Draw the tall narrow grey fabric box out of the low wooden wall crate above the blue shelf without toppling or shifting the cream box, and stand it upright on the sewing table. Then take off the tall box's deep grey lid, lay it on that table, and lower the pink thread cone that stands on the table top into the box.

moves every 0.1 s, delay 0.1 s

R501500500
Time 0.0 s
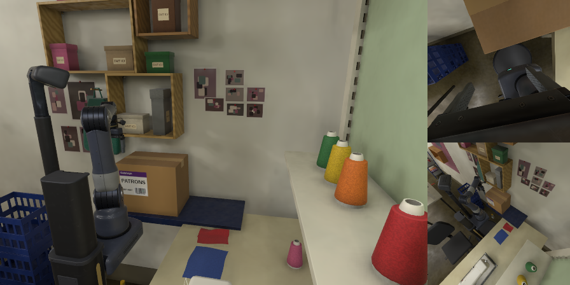C515 R367601570500600500598500481110e390541488

R504496501502500500500
R509491502506500499500
R515485503511500498500
R520479504515500497500
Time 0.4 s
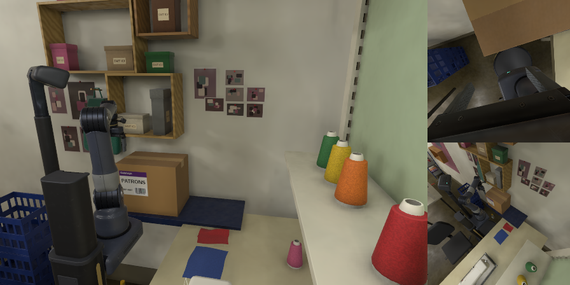C515 R370599571501600506598500481110e390541485

R523475506517500496500
R525474507517501496500
R525474507517501496500
R524475508517500496500
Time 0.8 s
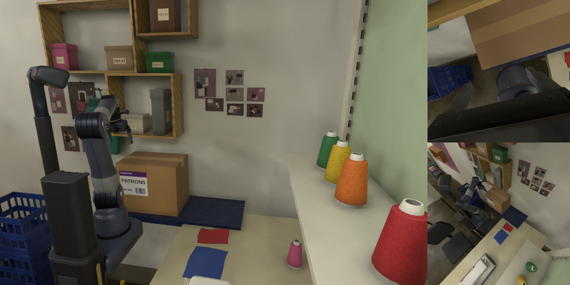C515 R380588573506595531598500480110e391545474

R524475508517500496500
R524474508518500496500
R524473509518500496500
R524473509517500496500
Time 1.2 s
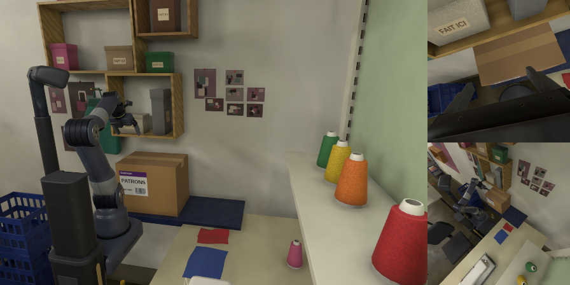C515 R390576577511583555598500480110e387549464

R524473510517500496500
R524472510518501496500
R524473510517501496500
R524473511517500497500
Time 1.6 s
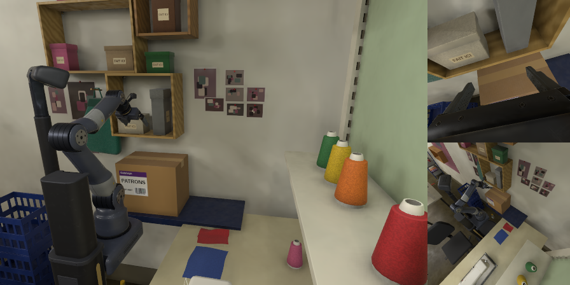C515 R400564581515566574598500480110e378552459

R524472512518500497500
R524471511518500496500
R523473511517500496500
R522475511515500496500
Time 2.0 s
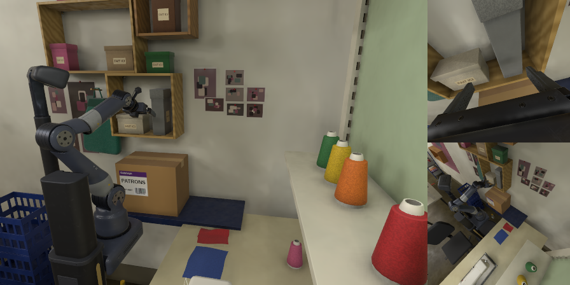C515 R411552586518543588598500480110e365552461

R519479509513500497500
R514484506510500498500
R508491503506500499500
R504496502
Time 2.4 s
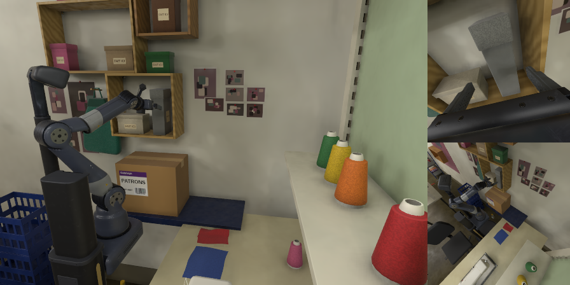C515 R418544589519527594598500480110e359551467

hold
hold
R501501502
R505502511
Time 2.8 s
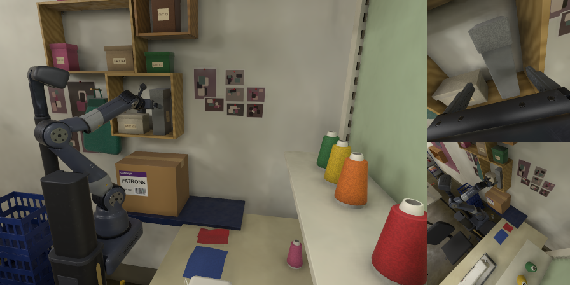C515 R419543589519526595598500480110e359551468

R510505523
R513508536
R514511544
R512511544
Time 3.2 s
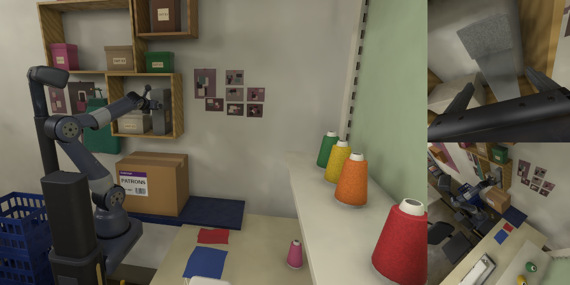C515 R423546601519526595598500480110e366547473

R509510538501499500496
R506507527
R505504518
R503502509500500500496
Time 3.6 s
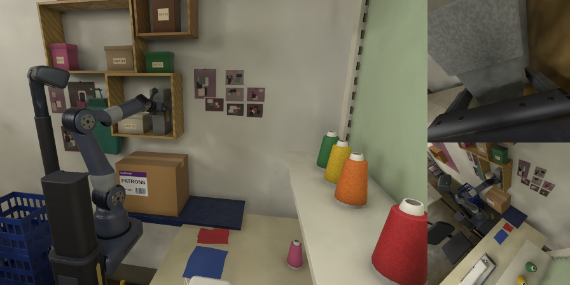C515 R426550616518526595598500481106e375542484

hold
R500499499500500500496
R500499499
R500500500500500500496
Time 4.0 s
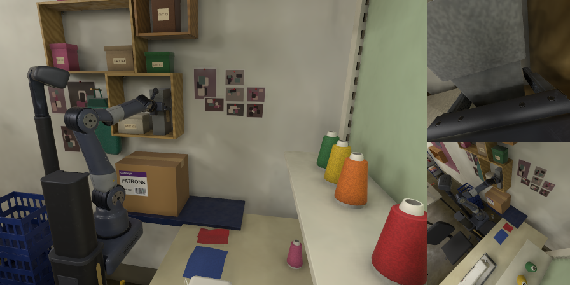C515 R426550617518526595598500481098e376542486

hold
R500500500500500500496
hold
R501500499500500500496
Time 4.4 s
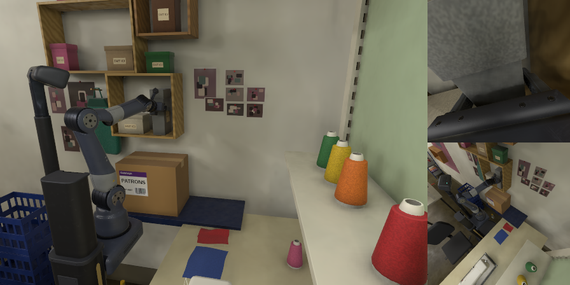C515 R426550617518526595598500481090e376542486

hold
R501500500500500500496
hold
R500499500500500500496
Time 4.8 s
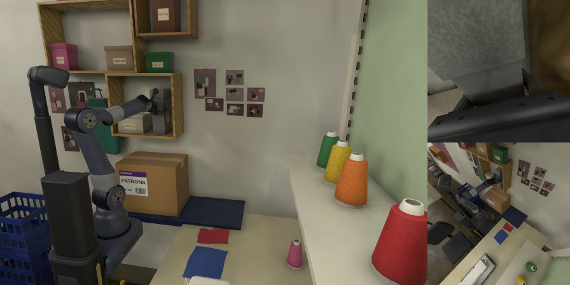C515 R426550617518526595598500481082e376542486

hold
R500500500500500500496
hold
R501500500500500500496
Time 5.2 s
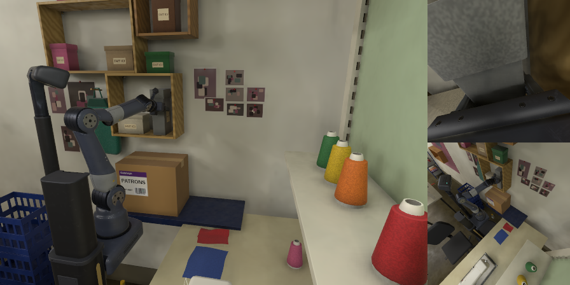C515 R426550617518526595598500481075e376542486

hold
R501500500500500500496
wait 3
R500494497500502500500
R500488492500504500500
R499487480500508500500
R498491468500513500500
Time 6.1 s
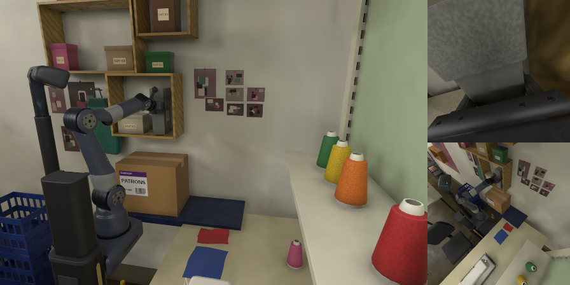C515 R426548616521526594598500478076e376542485

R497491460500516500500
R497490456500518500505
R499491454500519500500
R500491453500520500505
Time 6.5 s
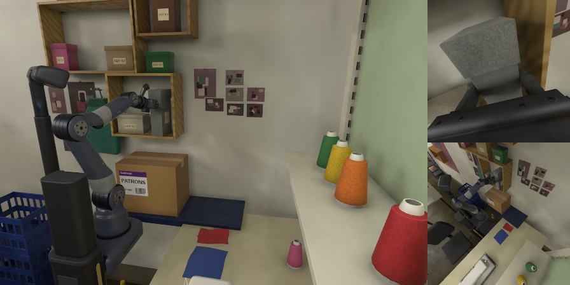C515 R424544600541526588591500458077e374547470

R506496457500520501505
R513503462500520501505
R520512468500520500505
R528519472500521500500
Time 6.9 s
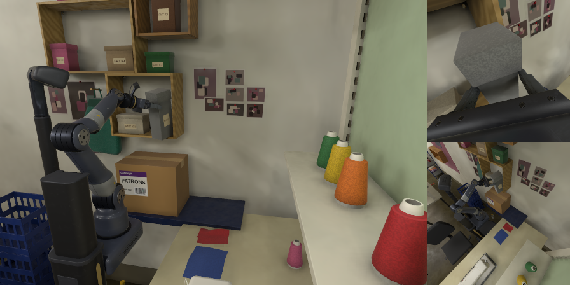C515 R426542582563526573576500435079e381552458

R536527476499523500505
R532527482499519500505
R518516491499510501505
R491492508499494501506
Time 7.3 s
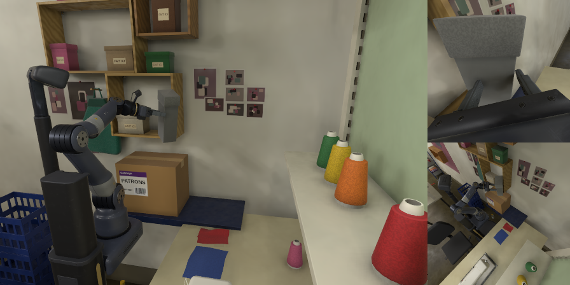C515 R438551570582524553554501416070e379553457

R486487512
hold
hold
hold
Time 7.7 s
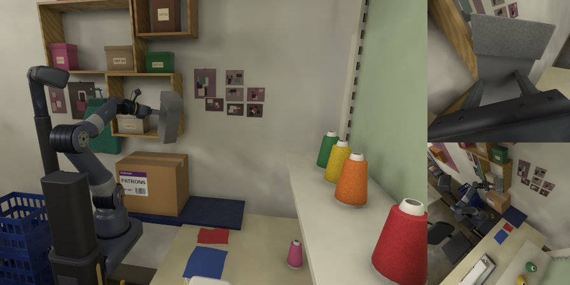C515 R435548572579525557558501419066e380553457

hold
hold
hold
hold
